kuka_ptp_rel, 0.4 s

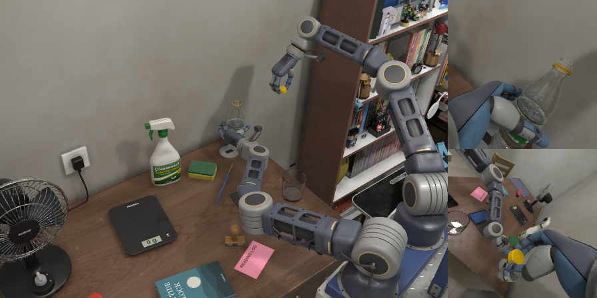R joints 41 60 75 51 -23 84 -69, 790 -199 316, 0 0 -100, 22 98 0, 24, tips 13 20 104, 20 56 105, 5 57 105, -8 37 47. L joints 16 103 84 71 -15 -39 5, 943 -140 106, 57 -81 -12, -82 -57 0, 81, tips 13 11 103, 17 -85 105, 4 -90 105, -10 -90 102. Torso joints 458. Camera -73 1008 1263, 52 -56 -64, -72 -69 2

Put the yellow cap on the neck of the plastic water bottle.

R: GRIP(9.3)
L: PTP_REL {A1 -4.76, A2 -0.01, A3 0.76, A4 -6.92, A5 -0.78, A6 1.96, A7 1.44}
